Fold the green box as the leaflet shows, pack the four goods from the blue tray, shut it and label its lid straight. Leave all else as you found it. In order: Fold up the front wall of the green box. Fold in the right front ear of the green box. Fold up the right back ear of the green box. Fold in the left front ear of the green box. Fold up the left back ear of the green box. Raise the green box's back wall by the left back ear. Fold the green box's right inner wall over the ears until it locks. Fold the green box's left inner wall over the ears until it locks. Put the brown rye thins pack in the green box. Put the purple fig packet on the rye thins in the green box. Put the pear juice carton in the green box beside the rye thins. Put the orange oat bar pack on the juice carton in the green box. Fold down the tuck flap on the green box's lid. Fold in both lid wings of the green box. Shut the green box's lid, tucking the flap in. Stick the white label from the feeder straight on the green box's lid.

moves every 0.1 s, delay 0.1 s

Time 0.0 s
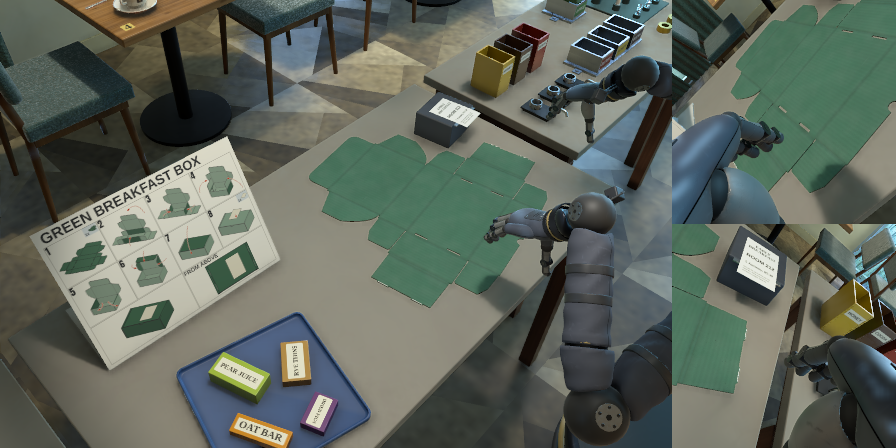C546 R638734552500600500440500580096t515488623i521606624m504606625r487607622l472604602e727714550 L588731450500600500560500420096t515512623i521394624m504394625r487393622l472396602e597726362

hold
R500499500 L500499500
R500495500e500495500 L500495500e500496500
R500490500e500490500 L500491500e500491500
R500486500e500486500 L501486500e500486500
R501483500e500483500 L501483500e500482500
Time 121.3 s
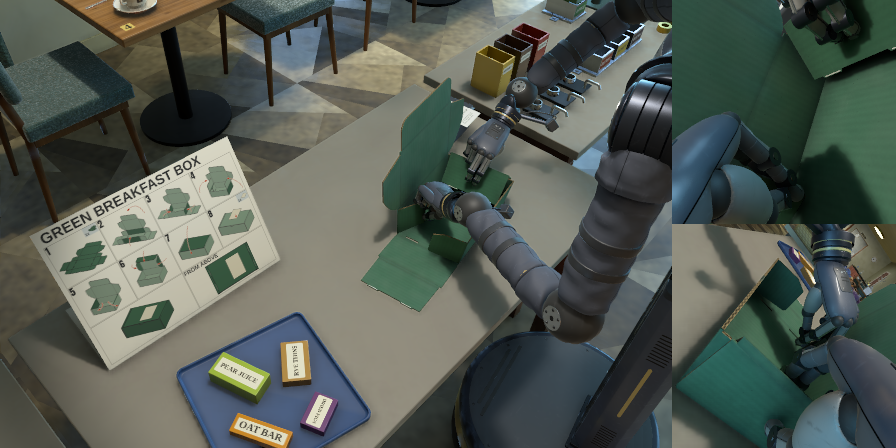C546 R583758534473596489447475419023t515533622i523572625m506571625r490542557l478542552e665669582 L550762504469593520513525404000t511455622i521460621m503445627r490456556l478458550e592710398

R501517503502501489500
R501518503504500491500t503522491i498483495m500484494 L500505501t507492497m498514492
R501519504505500493500t504524490i499483495
R502520504505500494500
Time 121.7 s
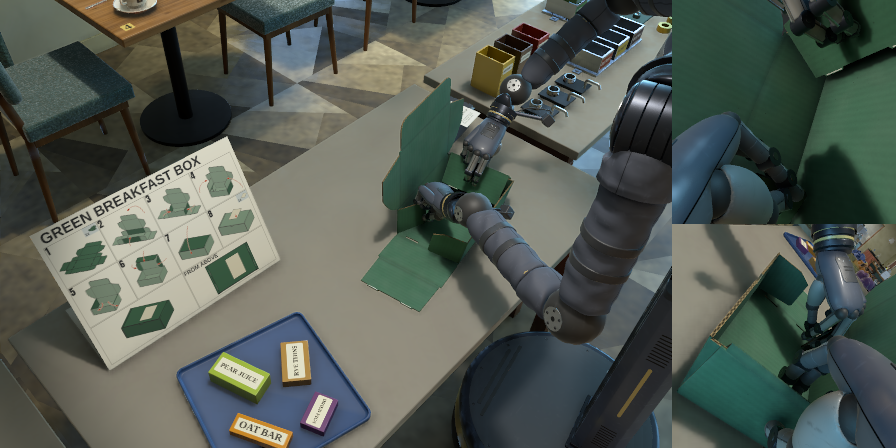C546 R582758534483598491444483419022t515532622i523569625m506569624r490543556l479542552e657664584 L550762504468593520513525404000t511456622i521461621m508445627r490456556l478458550e592710398

R502521504505501494500t504526489i498483495m500484495
R503521504505501493500
R503522504505500494500t504529488i498483495m499484495l500500499
R503522505504500495500
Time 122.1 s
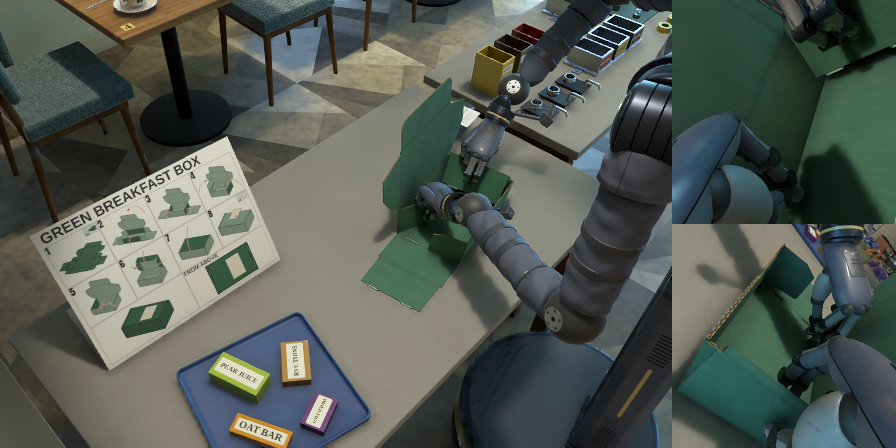C546 R582758534487599497442489419022t515531622i523568624m506568623r490543556l479542552e650659585 L550762504468593520513526404000t511456622i521461621m507445627r490456556l478458550e592710398

hold
Rt504530487m499484496r500501499
hold
hold
R503521506502500496500
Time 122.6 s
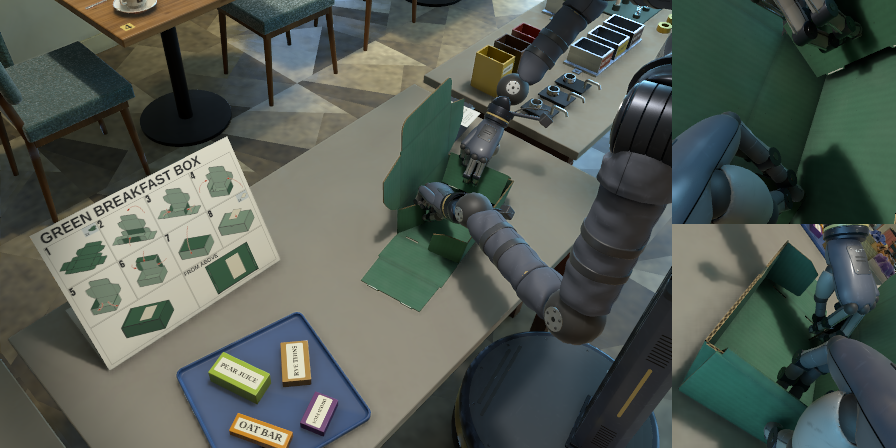C546 R582758534488599498442492419022t515531622i523567624m506568623r490543556l478541551e648657585 L550762504468593521513526404000t511456622i521461621m507445627r490456556l478458550e592710398

R503521506503500496500
hold
hold
hold
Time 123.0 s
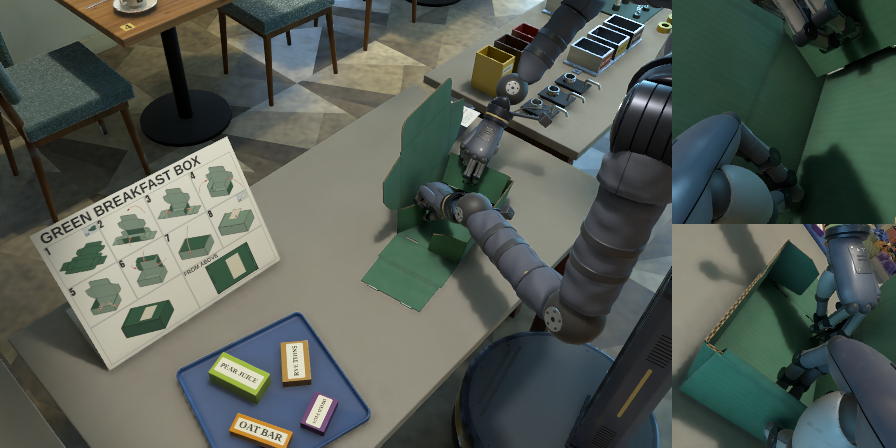C546 R582758534489599499442493419022t515531622i523567624m506568623r490543556l478542551e646656585 L550762504468593520513526404000t511456622i521461621m507445627r490456556l478458550e592710398

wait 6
R504521506
hold
R504521507
hold
hold
R505521507
hold
hold
Lt508492497m498515492
hold
Lt505490497i500500501m500513494
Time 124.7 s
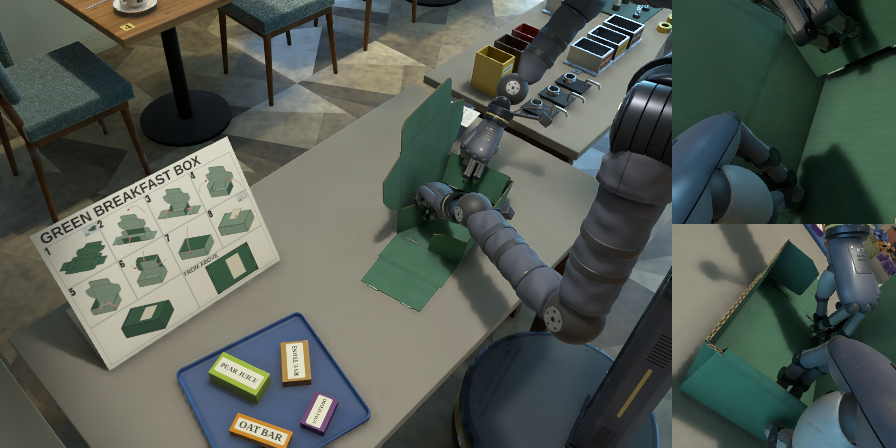C546 R582758534489599499442493419021t515531622i523567624m506568623r490543556l478542551e647656585 L550762504468593521513525404000t511456622i521461621m505445627r490456556l478458550e592710398

Lt506490497m504512494
hold
Lt507491497m501514493
Lt507491497m500514492
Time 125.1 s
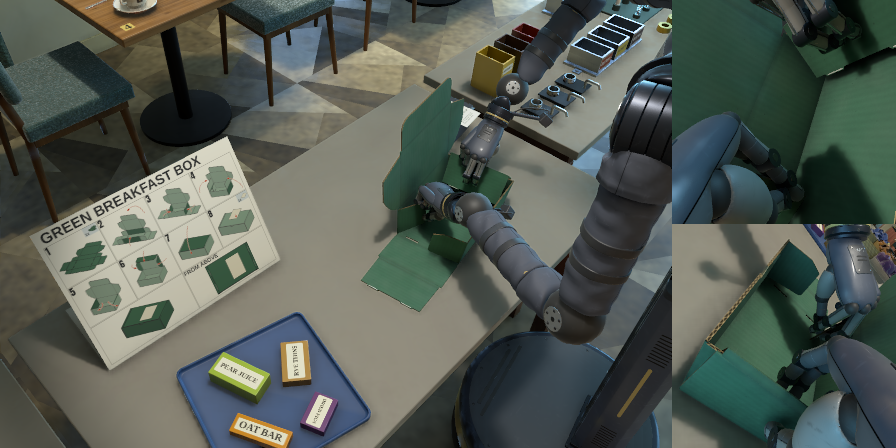C546 R582758534489599499442493419021t515531622i523567624m506568623r490543556l478542551e647656585 L550762504469593521513525404000t510456622i521460622m506445627r490456556l478458550e592710398

hold
R505517507500500500500
R505512507497499503500 Lt508490497m496515492
R504508506495499504500
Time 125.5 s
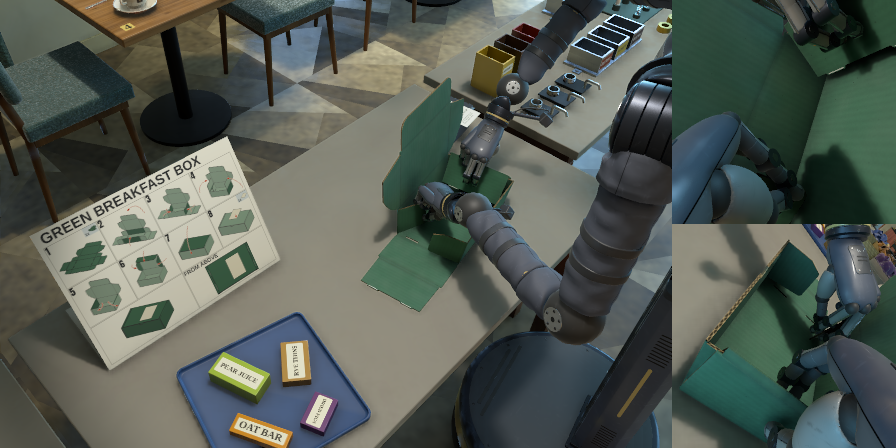C546 R582758534488599498442491419021t515532622i523568624m506569623r490543556l478542551e649658585 L550761504468593521513526404000t511456622i521460622m509445627r490457556l478458550e592710398

R504505505496500504500
R503505504498500503500 Lt507491497m503512494
R502505504t504527488i498481494m500482492
R502506503500500499500
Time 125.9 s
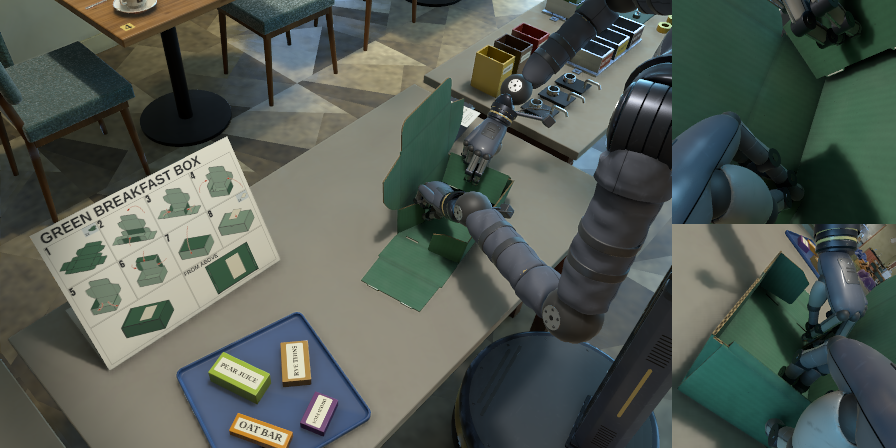C546 R583758534481598492444482419021t515533622i524569625m506569625r490544556l478542551e658665584 L550762505469593520513525404000t510456622i521460622m501446627r490456556l478458550e592710398

R502508503499500498500 Lm500514492
R502510503499500497500
R502512503499500496500
R501514503501500495500 Lt508491496m497515491
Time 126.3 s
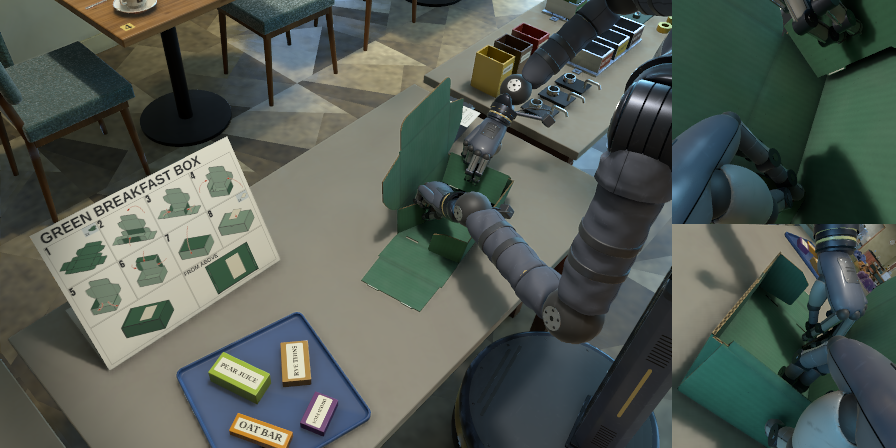C546 R583758534481598491444482419020t515533622i524569625m506569625r490544555l478542551e658665584 L550762504469593520513525404000t511456622i521459622m508445627r490456556l478458550e592710398

R501514503503501495500
R501515503503501495500
R501516502503501494500
R502517502504500494500
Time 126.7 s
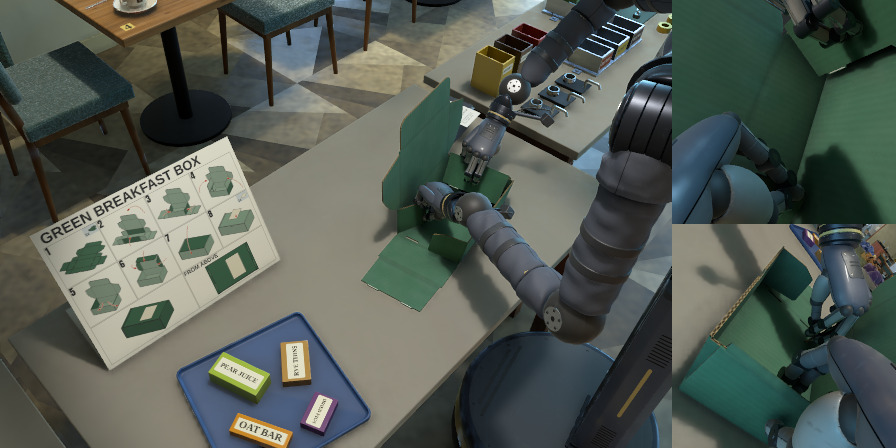C546 R582758534484599494443486419020t515533622i524568624m506568624r490544554l478541551e654662584 L550761504468593520513525404000t512457622i521460622m509446627r490457556l478458550e592710398

R502517503504500494500 Lt509489497
hold
hold
R503517504501500497500i498484496m499484496
